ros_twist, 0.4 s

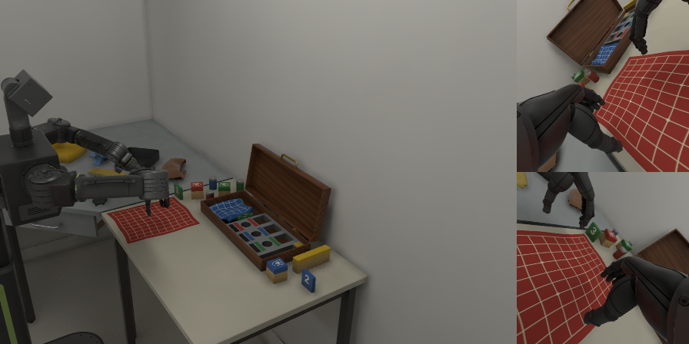R 478 -2 88, 5 2 -100, 90 42 5, 65, tips 12 1 105, 18 78 105, 3 78 105, -11 78 102, -23 77 91. L 506 177 88, 4 -2 -100, -90 43 -5, 65, tips 13 0 105, 18 -79 105, 3 -78 105, -11 -79 102, -23 -80 90. Base. Camera -117 -1636 1048, 50 76 -42, 84 -54 2

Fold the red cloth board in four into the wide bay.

right_twist: {linear: {x: 0.014, y: -0.034, z: -0.069}, angular: {x: -0.01, y: 0.06, z: -0.57}}
right_gripper: {position: 0.071}
right_thumb: {thumb_x: 0.002, thumb_y: -0.003, thumb_z: 0.000}
right_index: {index_x: -0.001, index_y: 0.005, index_z: 0.000}
right_middle: {middle_x: 0.000, middle_y: 0.005, middle_z: 0.000}
right_ring: {ring_x: 0.000, ring_y: 0.003, ring_z: 0.000}
right_little: {little_x: 0.000, little_y: 0.004, little_z: -0.002}
left_twist: {linear: {x: -0.016, y: -0.005, z: -0.070}, angular: {x: 0.01, y: 0.05, z: 0.52}}
left_gripper: {position: 0.070}
left_thumb: {thumb_x: 0.000, thumb_y: 0.003, thumb_z: 0.000}
left_index: {index_x: -0.002, index_y: -0.004, index_z: 0.000}
left_middle: {middle_x: 0.000, middle_y: -0.003, middle_z: 0.000}
left_ring: {ring_x: 0.000, ring_y: -0.003, ring_z: 0.000}
left_little: {little_x: -0.001, little_y: -0.003, little_z: 0.000}
cmd_vel: {linear: {x: 0.000, y: 0.000}, angular: {z: 0.000}}
